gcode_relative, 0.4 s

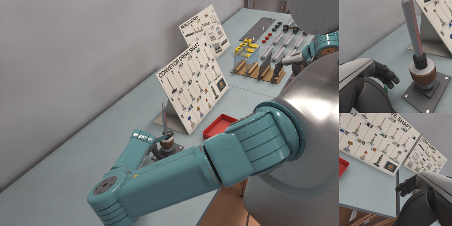R 404 -338 213, 0 0 -100, 100 0 0, 96, tips 15 -12 123, 21 106 124, 4 106 125. L 498 234 77, -1 -35 -94, -100 2 1, 68, tips 15 -5 125, 24 -88 125, 7 -88 125. Base. Camera -194 554 844, 69 -39 -61, -54 -84 -6

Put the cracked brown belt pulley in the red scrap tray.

T2 G91 G1 X25.8 Y-49.5 Z1.7 A-3.9 B-0.3 C-0.1 S65.3
T2 M100 (thumb) -0.3 -1.9 0.0
T2 M100 (index) 0.0 2.6 0.0
T2 M100 (middle) 0.0 2.9 -0.1
